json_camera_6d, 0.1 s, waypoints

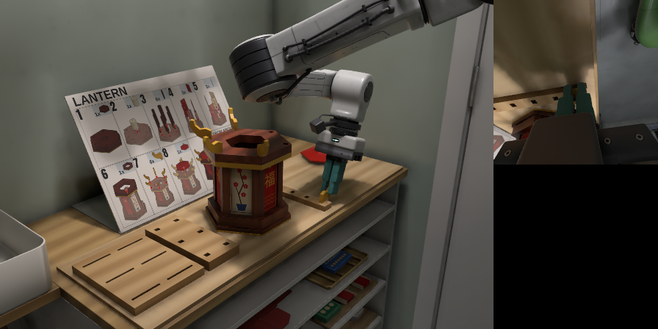R 186 52 1142, -21 97 14, 75 25 -61, 7. Base. Camera 527, -1 -93 -38
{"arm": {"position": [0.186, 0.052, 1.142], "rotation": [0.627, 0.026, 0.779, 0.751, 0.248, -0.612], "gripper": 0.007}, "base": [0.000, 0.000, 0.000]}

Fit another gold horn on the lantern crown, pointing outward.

{"arm": {"position": [0.184, 0.003, 1.121], "rotation": [0.629, 0.021, 0.777, 0.751, 0.243, -0.614], "gripper": 0.000}, "base": [0.000, 0.000, 0.000]}
